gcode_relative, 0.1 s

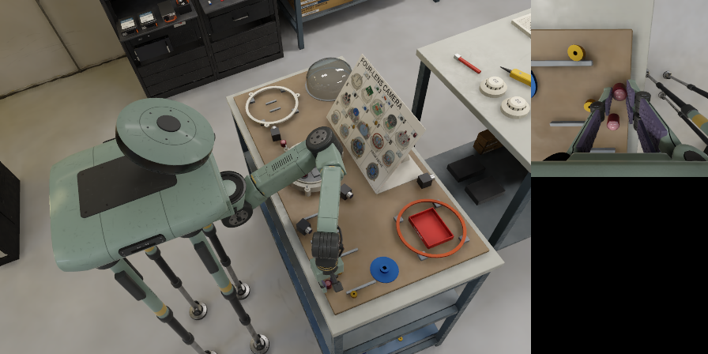R 421 -328 41, 0 0 -100, -100 0 0, 22. Base. Camera 236 -816 1312, 9 60 -80, 93 -33 -14

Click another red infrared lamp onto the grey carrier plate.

G91 G1 X3.7 Y8.8 Z9.7 A0.0 B0.0 C0.0 S14.2
